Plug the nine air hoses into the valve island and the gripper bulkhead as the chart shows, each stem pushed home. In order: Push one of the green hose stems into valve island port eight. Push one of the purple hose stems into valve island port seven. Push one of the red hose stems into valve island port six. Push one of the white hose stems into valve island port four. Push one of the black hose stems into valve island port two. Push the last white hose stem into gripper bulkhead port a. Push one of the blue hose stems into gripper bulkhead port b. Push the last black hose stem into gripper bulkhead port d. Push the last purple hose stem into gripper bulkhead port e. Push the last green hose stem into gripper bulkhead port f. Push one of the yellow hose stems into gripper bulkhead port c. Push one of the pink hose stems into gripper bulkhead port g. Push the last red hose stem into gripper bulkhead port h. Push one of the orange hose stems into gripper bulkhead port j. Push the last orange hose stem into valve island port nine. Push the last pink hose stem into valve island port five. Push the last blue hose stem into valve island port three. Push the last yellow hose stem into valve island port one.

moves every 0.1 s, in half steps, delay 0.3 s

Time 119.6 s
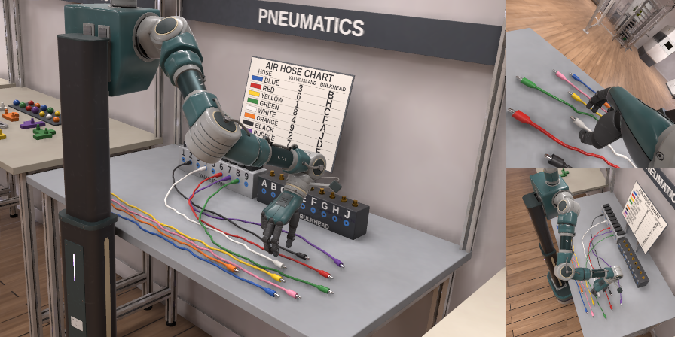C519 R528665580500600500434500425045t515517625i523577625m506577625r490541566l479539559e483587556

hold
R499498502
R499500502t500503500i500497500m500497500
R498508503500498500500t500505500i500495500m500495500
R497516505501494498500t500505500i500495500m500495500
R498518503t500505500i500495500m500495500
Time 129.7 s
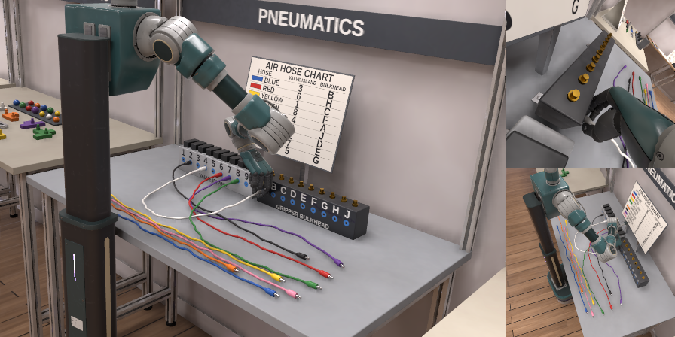C519 R514665679496600505573506432011t515532625i524559625m506556626r490541566l479539560e517599617

Rr500500497
R498498499500502500500t506538480l500500498
R502496505500504500500i498480491r500500497l500500498
R507496516500506500500
R511494525501508498500i498479491m500481489r500501497l500501498
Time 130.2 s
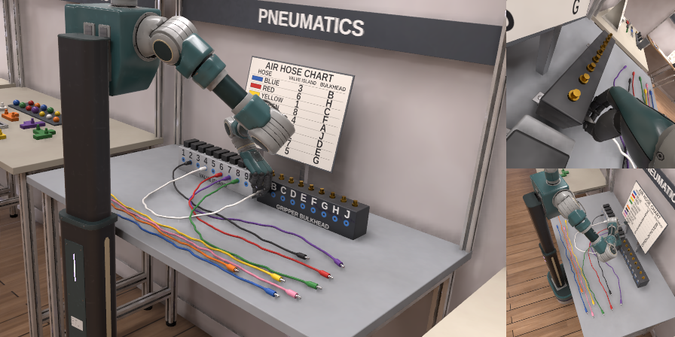C519 R514665680496600505573506432006t514535624i522557625m505555625r490541561l479539555e517599617

R516494532501510498500e503500527
R516494532504508497500
R517494528504504497500t508538480r499501498l500501499
hold
hold
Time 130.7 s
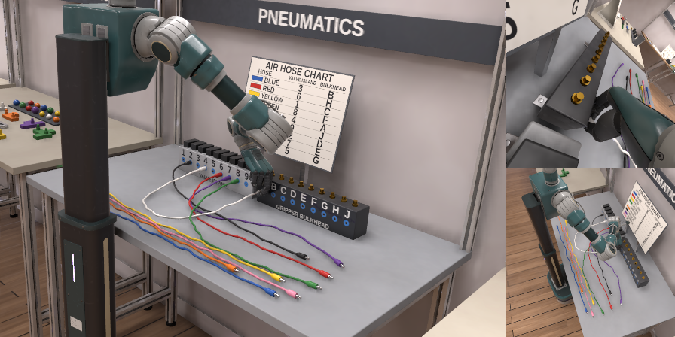C519 R515665681496600503568505427006t512536624i521558626m505556625r490541558l479540553e516600620

R506496510504492497500t509538480m499479488r500501499l500501499
R502496497504486497500
R498498492504490497500
R495498493503496499500
R494498494
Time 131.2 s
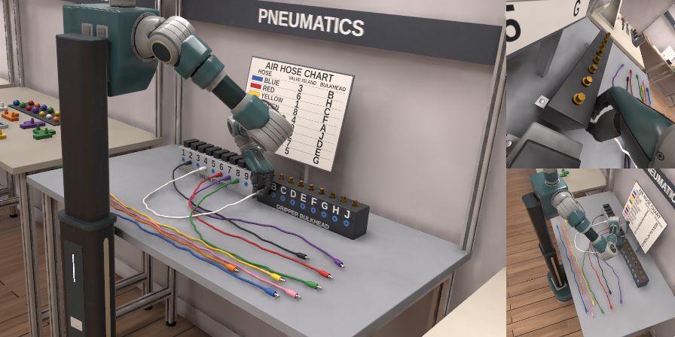C519 R515665681496600503571505429006t513536624i521558626m506556626r490543556l478542551e517600621

hold
hold
R497498498t505535482i499481491m497483490r500500501l500500501
R498498499t502516493i501494496m499497496r500498503
Rt500493500i501512500m499511500r500498505l501499504
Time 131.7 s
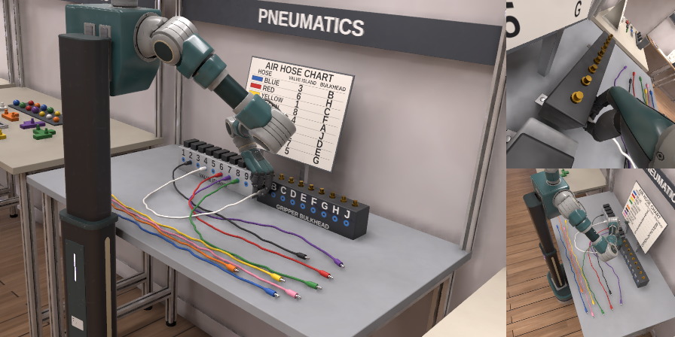C519 R515665681496600505573506432006t515535624i521557626m507555625r490543556l478542551e518598618

R498496499t499485501i499514500m499516500r500498508l501498505
R493482492t499482501i500517501m500518501
R486468483t500488500i500509500m499510500r500500504
R483458470t500496500i500503500r500500502l500500502
R480454454m499500500
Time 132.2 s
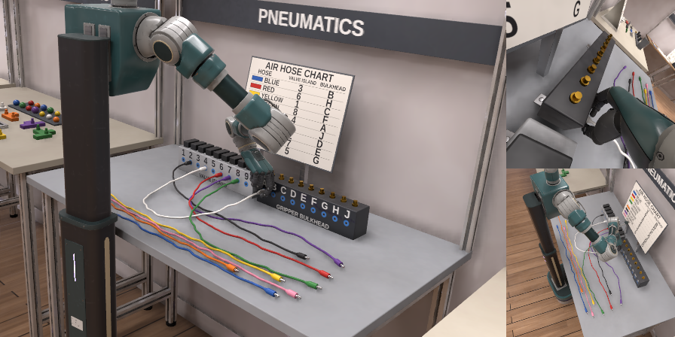C519 R514665680496600505573506432027t515526624i524569625m508568625r490540563l479540556e517598618

R480458429t500501500l500500502
R484468406e519444426
R493482389500508500500e519428417
R501494379498516499500l501499501e514418414
R506500375497518501500e511404419
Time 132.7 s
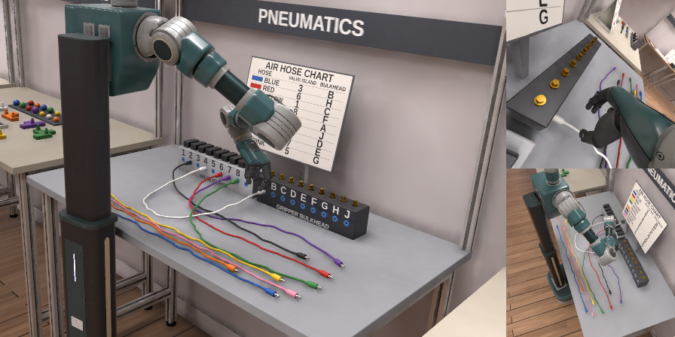C519 R510654667497600505573506432041t515519624i524574625m506574625r490540566l478540559e520593608

R507502380499518502500e510394432
R505502413500514500500e509416459
R501500448498510499500e504450477
R501500466497508501500e496474479
R501502469499506502500e491478475
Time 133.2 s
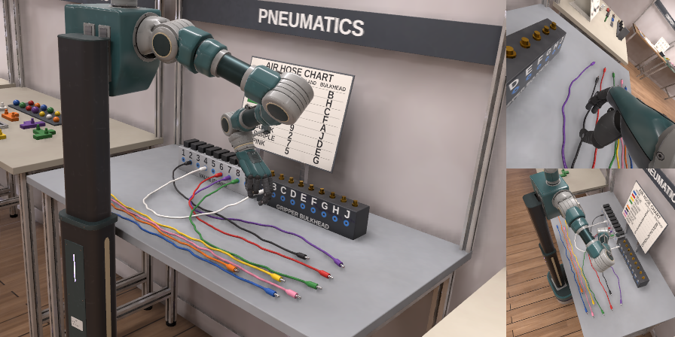C519 R512653635497600505563506422040t515519624i524574625m506574625r490540566l479539560e524570587

R501502466500506500500e488480473
R501500466500506500500e488478473
R501500466498506499500e488480473
R501502466498508499500e485486473
R499502465498512499500e483488470
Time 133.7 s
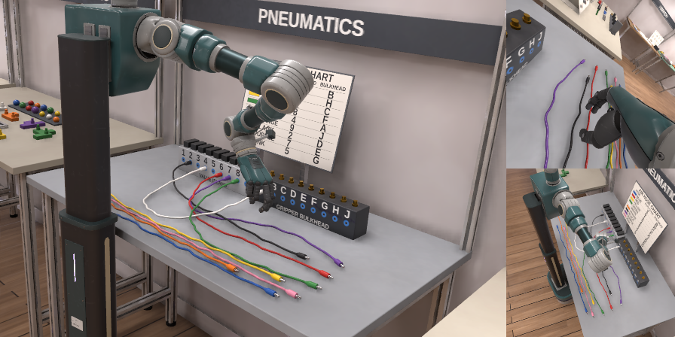C519 R513654625497600505557506418040t515519624i524574625m506574625r490540566l479539560e523561580

R500502463500512500500e481486473
R500500463500512500500e475488468
R502500464498512499500e455508450
R502502464498512499500e429530431
R501502462499514497500e414540429
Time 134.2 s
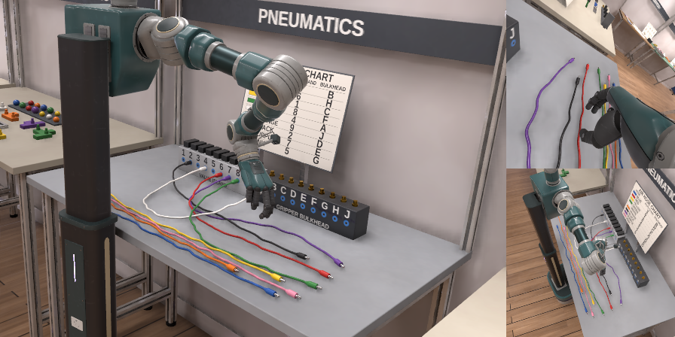C519 R514654615498600505549505413040t515519624i524574625m506574625r490540566l479539560e518558572

R501502445499518497500e381550422
R504504427498524499500e352558424
R505504413498530499500e348552440
R507504405498536499500e363542463
R510504396498542499500e375544483
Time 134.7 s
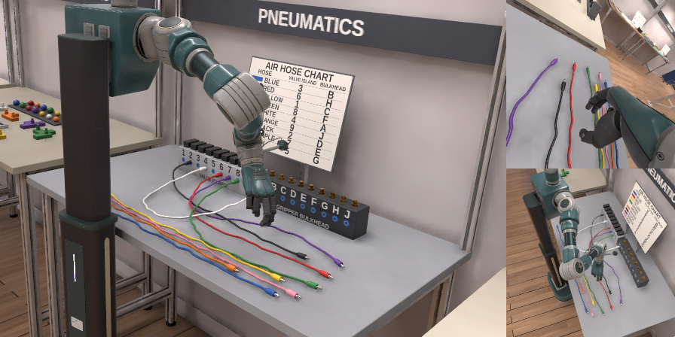C519 R515655602499600504536504407040t515519624i524574625m506574625r490540566l479539560e497566555

R510504396498546499500e389556502
R509504402497548498500e410566518
R509506406496550500500e435570530
R509506406497550501500e467552527
R510508412497552501500
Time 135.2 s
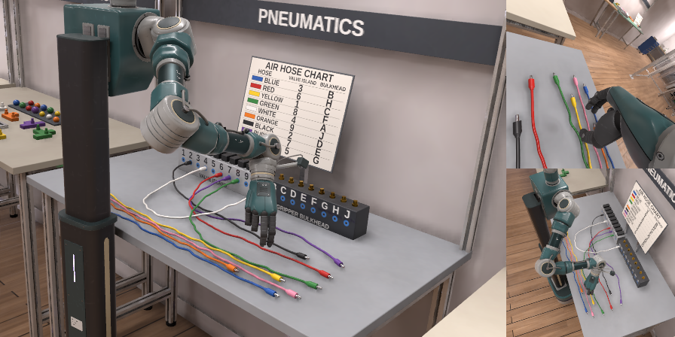C519 R518656574500600504499504400040t515519624i524574625m506574625r490540566l479539560e461579546

R511512419496552500500
R507526442497538498500
R505540466498522499500
R501544487498514499500
R501540498498510499500
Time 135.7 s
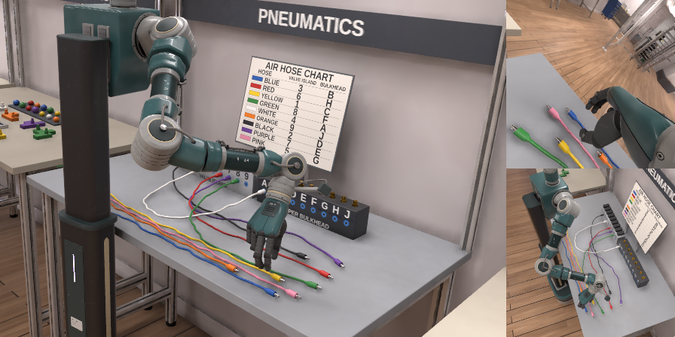C519 R520659549500600502453501412040t515519624i524574625m506574625r490540566l479539560e453591553

R501526503
hold
hold
hold
hold
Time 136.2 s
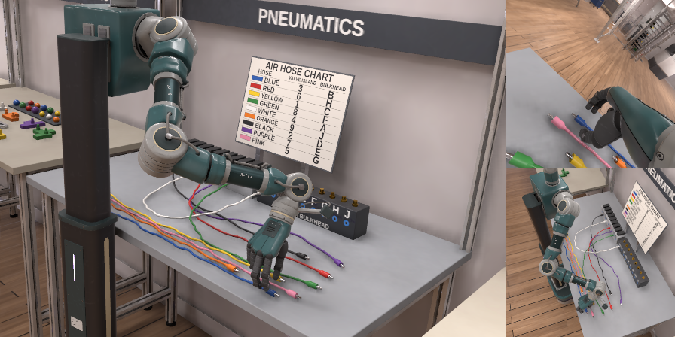C519 R520669546500600501445501417040t515519624i524574625m506574625r490540566l479539560e455597556

hold
R502498505
hold
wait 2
R503506499498502499500t500504500i500495500m500496500
R502516497m500495500e515500502
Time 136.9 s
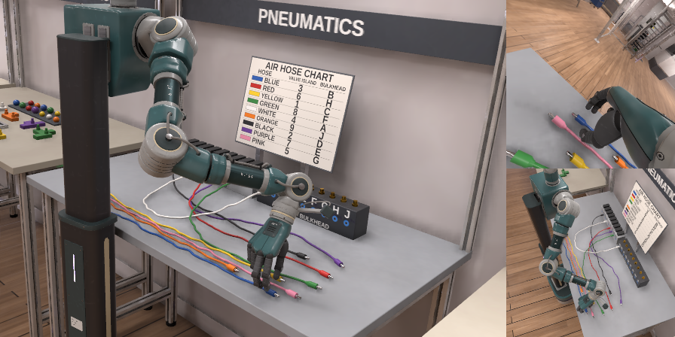C519 R521669546500600501445501417040t515519624i524574625m506574625r490540566l479539560e455597556

R501522498t500504500i500494500m500495500
R500522500497500501500t500504500i500494500m500495500
R499518502i500494500m500495500
R499512502t500504500i500494500m500495500
R498508503t500504500i500494500m500495500
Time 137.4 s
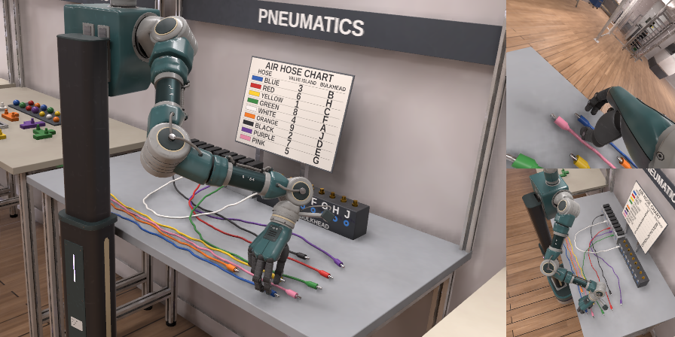C519 R521672545501600501444501417032t515523624i524569626m506570625r490540566l479539560e457597557

Rt500504500i500494500m500495500
Rt500504500i500494500m500495500
Rt500505500i500494500m500495500
Rt500505500i499494500m500495500
Rt500501500i499498499m500495500
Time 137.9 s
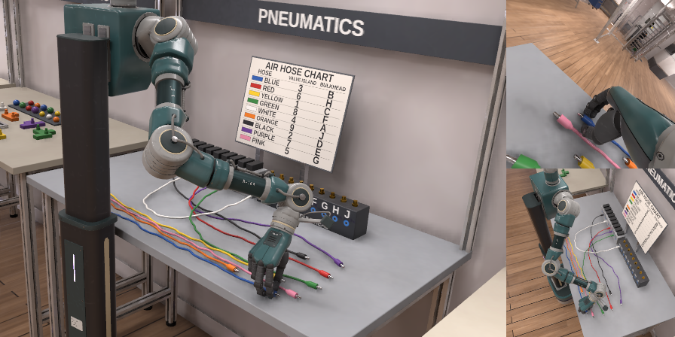C519 R522675545501600500444500417018t515528624i524560626m506562625r490540566l479539560e458598558

Rm500495500
Rt500503500i500498499m500499500
Rt501509498i499493498m500498498r500500499l500500499
Rt501516496i498490498m499495497r500500497l500500498
Rt502520494i498489497m499492496l501500497
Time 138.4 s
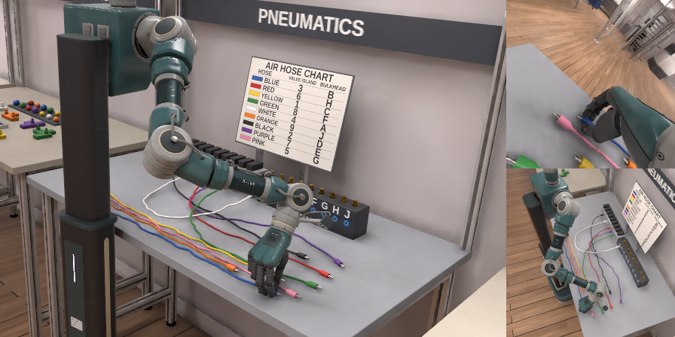C519 R521675545501600499444500417011t515530625i524556626m506555626r490540566l479539560e458598558

R498494503t502519494i498489496r500500497
R498482503r500500497l501500497
R499466511500498500500r500500497
R500452521500492500500i497491496r500500497l500500498
R503444536500486500500r500500497l500500498
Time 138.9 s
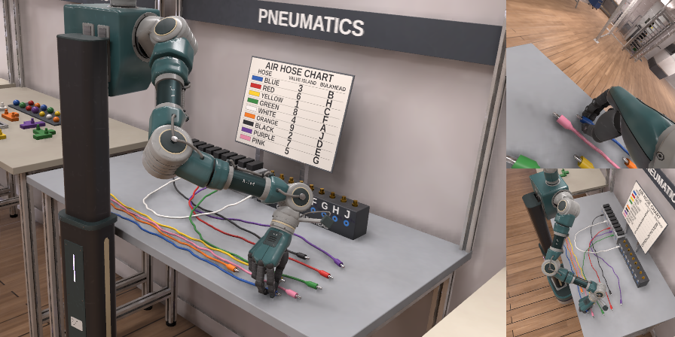C519 R522674545501600500444500417008t514531625i525554626m506555625r490540563l479539557e458598558

R506442551502480501500
R507454570502472501500t503518494r500501498l500501498e509484489
R510472588502466501500e517490494
R512488603502462501500e528502504
R513498612502460501500r499501499l500501499e535510511
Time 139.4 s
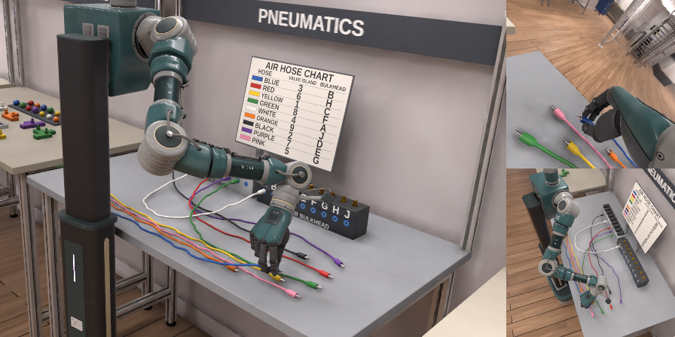C519 R522662552501600500452501412008t514531625i525554626m506555625r491539559l479539553e455595555

R511502616502460501500e544512515
R511502616503462499500e551514519
R510504613503462499500t504518494r500502499l500501499e555516524
R506504613502462501500e557518529
R497502613502460501500e553516532
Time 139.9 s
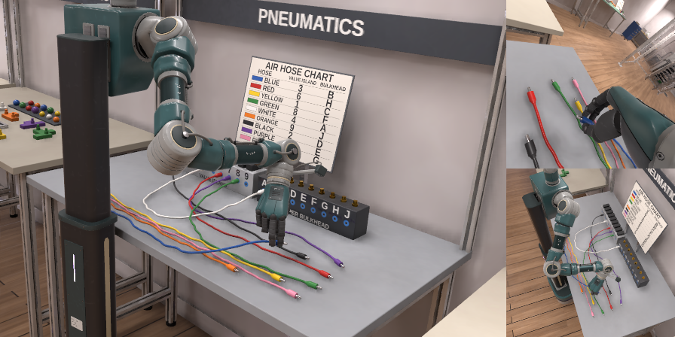C519 R525658580500600501486501401008t514531625i525554626m506555625r490541557l479541552e463595556

R483502612502460501500e546516533
R469502609502462501500e540520536
R461502607502462501500e536522538
R457504606503460502500e550514542
R457504606503460502500e581494548
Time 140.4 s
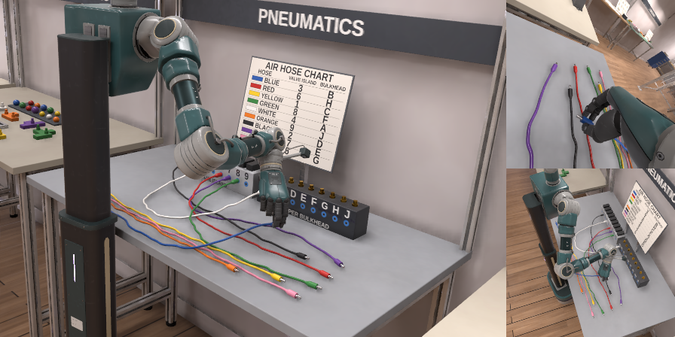C519 R526659607500600502519502402008t515531624i525554626m506555625r490543556l478542551e477600564

R457502606503462502500e603482562
R460502604501462503500e600482576
R471506598501464503500e573496579
R483508591503468504500e540510573
R507512582503480502500e519518561
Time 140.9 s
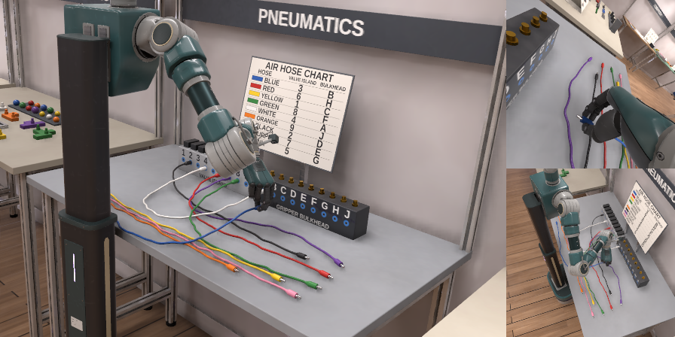C519 R514660640498600503557504418008t515531624i525554626m506555625r490543556l478542551e495602578

R530516569504492500500
R538518555502496501500
R535514540
R518508521503498499500
R503500506
